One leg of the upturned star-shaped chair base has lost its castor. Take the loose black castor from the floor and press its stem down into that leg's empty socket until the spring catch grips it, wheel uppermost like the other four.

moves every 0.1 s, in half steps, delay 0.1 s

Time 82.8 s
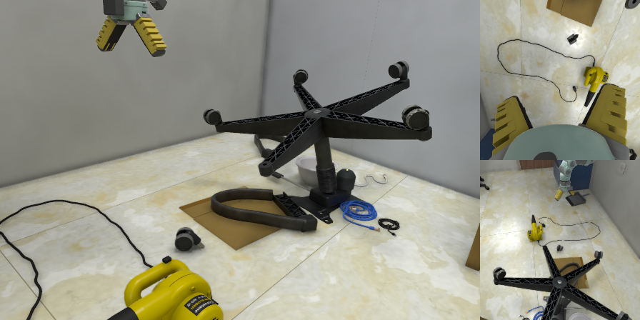C521 R448518438501600500593500464087e411462455

hold
R504504501500506498500
R509512505500514496500
R515520508501522494500
R521526509501530492500
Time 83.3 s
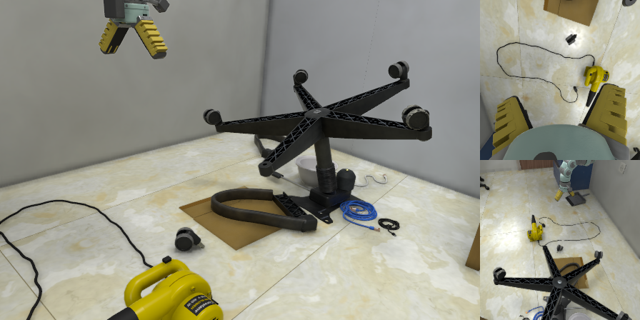C521 R449520438502600500591498458087e411462455

R524530513503536490500
R526530513502538488500
R524532513504538487500
R524530513505538489500
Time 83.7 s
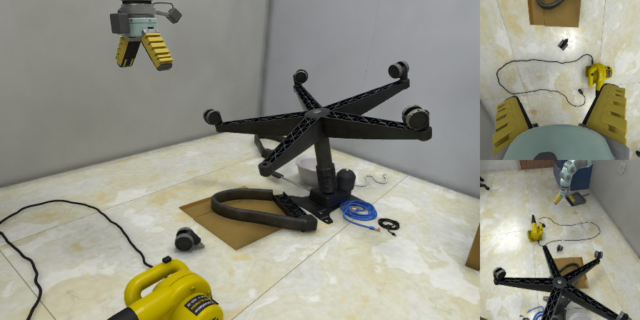C521 R455526441509600501577493436087e413463458

R526530513507536489500
R528530513506536487500e515504508
R524532513507536489500e515504508
R524530513507538489500
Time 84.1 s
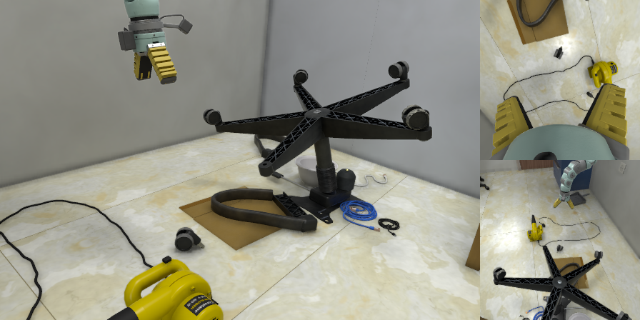C521 R460533443518598501557491418087e416464459

R524530513509536489500
R524530513509536489500
R524532513511536489500
R524532513511536489500
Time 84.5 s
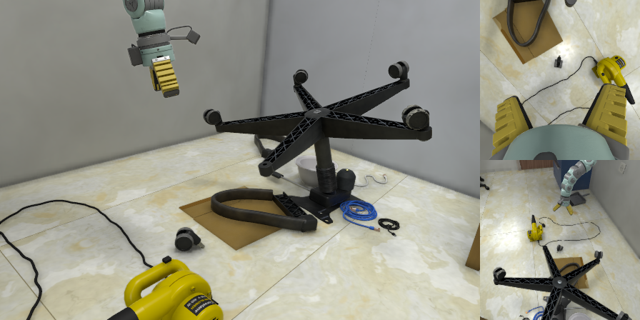C521 R466539446525597501533493406087e420466459

R522528511511532491500
R520524512509528491500
R517520506507522493500
R511516507505516495500
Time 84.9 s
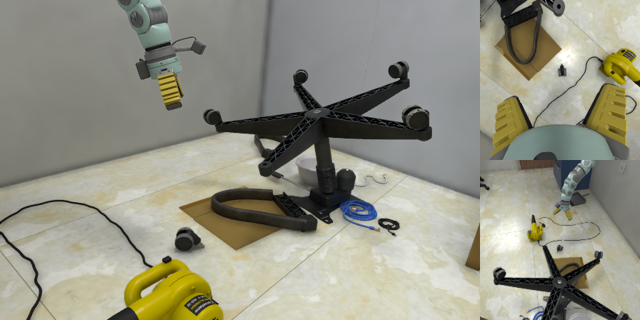C521 R470545448532595502511498401087e422469458

R508508503503510496500
hold
hold
R498500500500500500500
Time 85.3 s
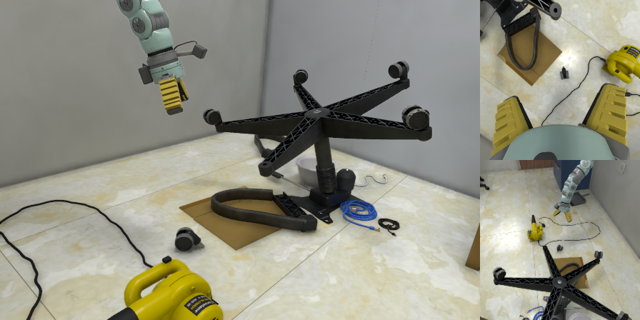C521 R472547448534594502505500400087e423471457

R498502500
R500508500e504504501
R500518500e504514501
R500526500e502526502
R500532498e500534502
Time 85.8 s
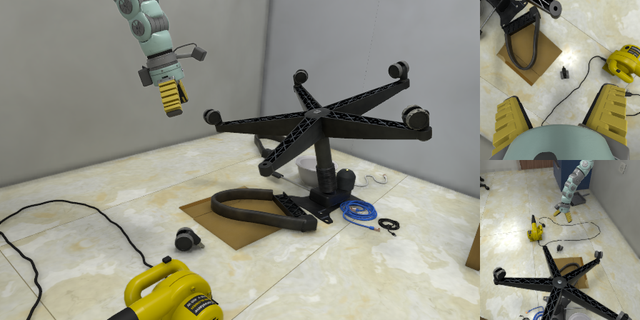C521 R471548449534594502505500400087e424472457

R500540498e500540500
R500548500e501546496
R500552500e503548492
R502544498e501544496
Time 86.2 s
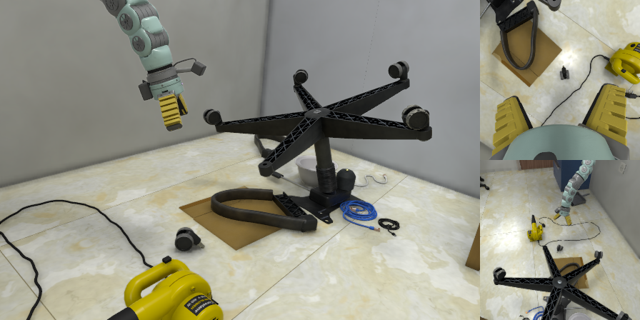C521 R471557449534594502505500400087e424480457

R500542500e500542500
R500542502e500542500
R498540502e500542500
R500538500e498540502
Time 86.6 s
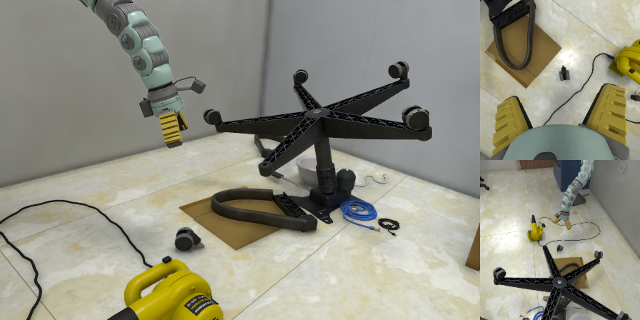C521 R471565448534594502505500400087e424489456

R500540500e500542502
R500544500e500544500
R500542500e500544500
R500544500e500544498
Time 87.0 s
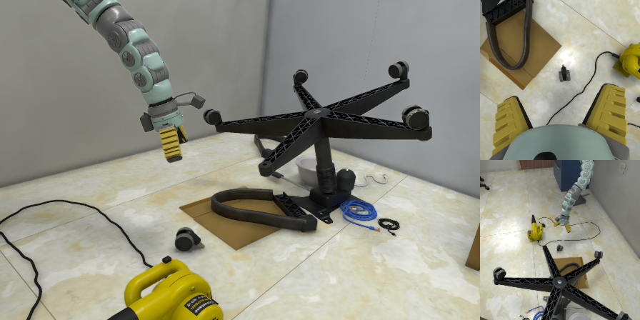C521 R471575449534594502505500400087e424498457

R500544500e502542498
R500538500e500540500
R500536500e498538502
R500538500e500540502
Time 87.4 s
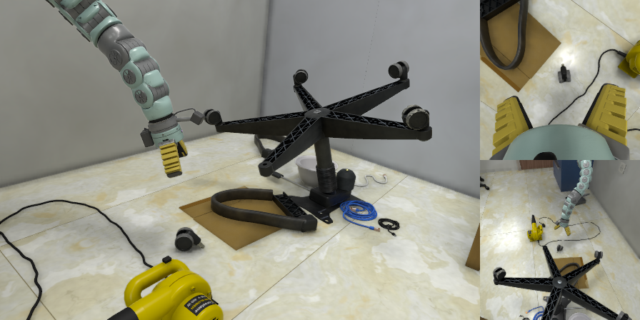C521 R471583448534594502505500400087e424506456

R500544500e502544500
R500544500e500544500
R500544500e500544500
R500540500e500542500
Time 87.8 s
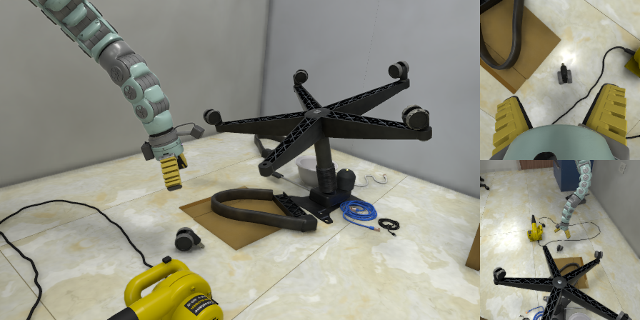C521 R472592448534594502505500400087e424515456

R500538500e500540500
R500540500e500540500
R500542500e500542500
R500542500e500542500
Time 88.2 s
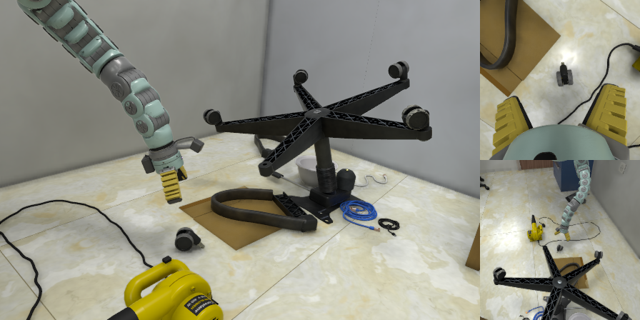C521 R472599449534594502505500400087e424523456

R500540500e500540502
R500540500e500542502
R500544500e500544498
R500542500e500542498
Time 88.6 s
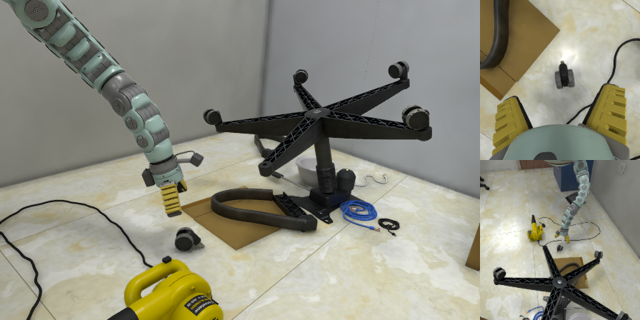C521 R471609448534594502505500400087e424532457

R500540498e500540500
R500538500e500540502
R500534500e499538504
R500526502e499530508
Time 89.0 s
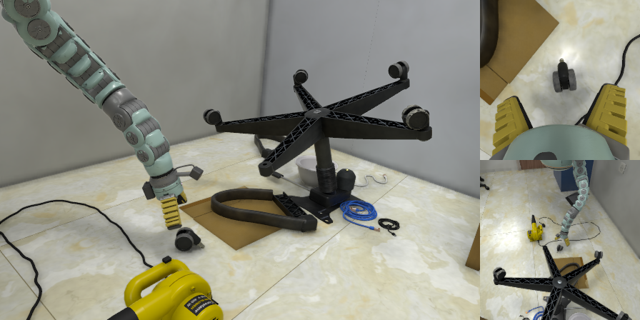C521 R471618448534594502505500400087e424541457

R500516500e499520504
R500508500e500510500
hold
hold
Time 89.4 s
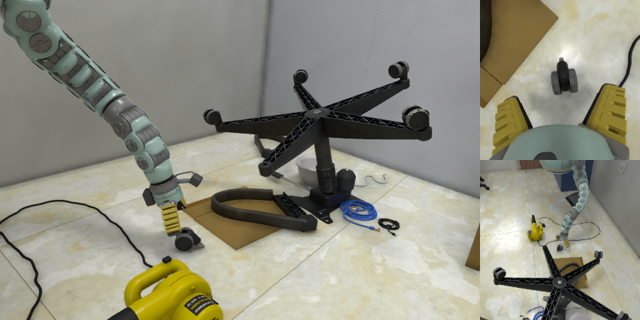C521 R471621448534594502505500400087e423545458

hold
hold
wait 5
R506510497500500500496
R509522495500500500489
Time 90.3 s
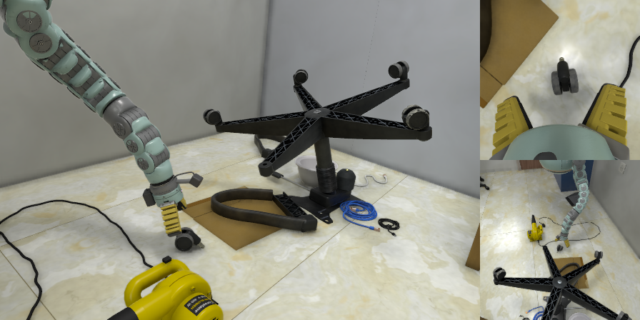C521 R471621448534594502505500400087e424545457

R515534490
R517540492500500500484
R517540492
R511536495500502500486
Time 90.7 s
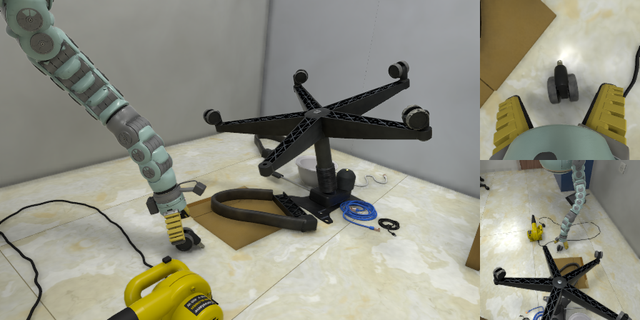C521 R474628447534594501505500400082e427549451

R510528497
R506520497
R508510499
hold
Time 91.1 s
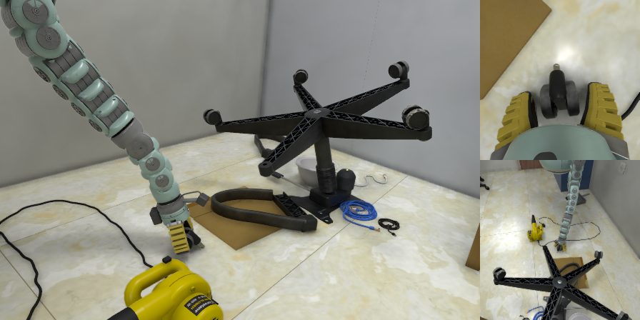C521 R476633447534594501504499400069e433552440

hold
R498500500500500500460
R498500498500500500460
R500500498500500500460
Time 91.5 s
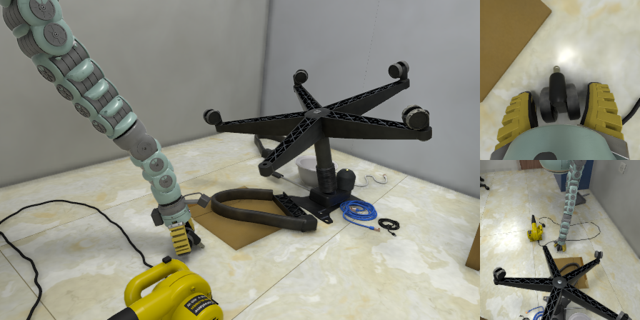C521 R477634447534594502504500400069e434552439

hold
R502500500500500500460
R500500500500500500460
R500500500500500500460
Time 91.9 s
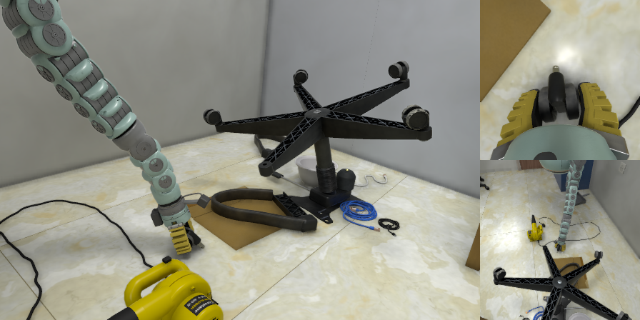C521 R477634447534594502504500400048e434552439

R498500500500500500490
R500500500500500500490
R500500500500500500490
hold
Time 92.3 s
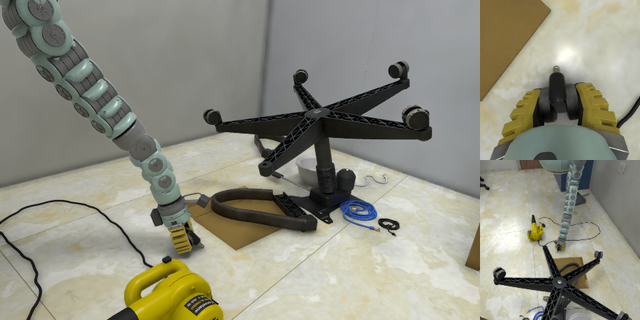C521 R476634447534594502504500400041e434552439

hold
hold
hold
R497490504500498500500
R499476504
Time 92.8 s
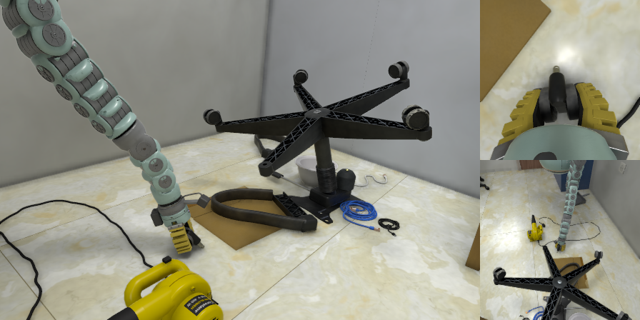C521 R476634447534594502505500400041e434552439

R501466506e477484557
R505454505498492500500e483476557
R508444503494480501500e488470552
R512436499490470501500
